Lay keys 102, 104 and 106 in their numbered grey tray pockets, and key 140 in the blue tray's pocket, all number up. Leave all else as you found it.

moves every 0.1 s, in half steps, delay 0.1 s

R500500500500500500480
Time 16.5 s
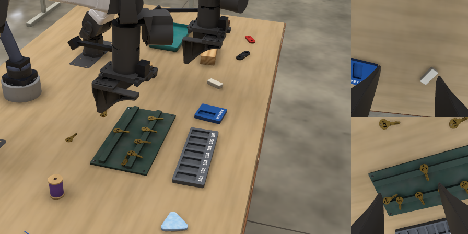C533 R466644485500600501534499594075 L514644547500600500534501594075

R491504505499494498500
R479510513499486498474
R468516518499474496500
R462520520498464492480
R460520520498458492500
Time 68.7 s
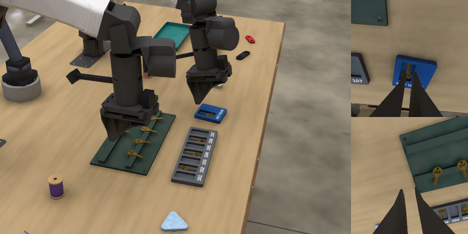C533 R472649458509600497534500594016 L519660518524596488543500590018

L443458527493500483500
L445462526494500485510
L455470524494498487500
L467478516495498491500
L481488508
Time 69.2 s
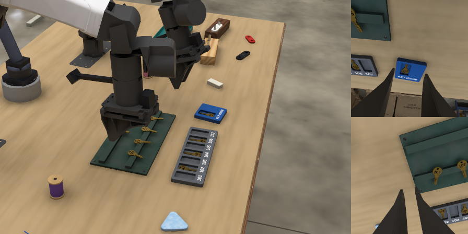C533 R472649458509600497534500594016 L507652524535592483543500590040

L493494504499500496500
hold
hold
L500500500500500500500
hold
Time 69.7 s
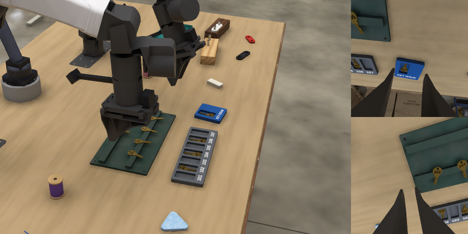C533 R472649458509600497534500594016 L505651524537591483543500590040

hold
hold
hold
hold
hold
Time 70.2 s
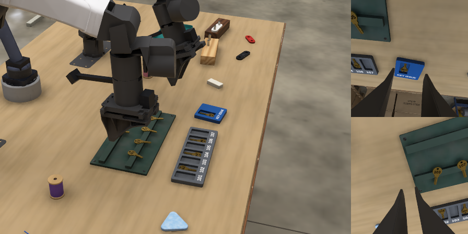C533 R472649458509600497534500594016 L505651524537591483543500590040

hold
hold
hold
hold
hold
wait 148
done
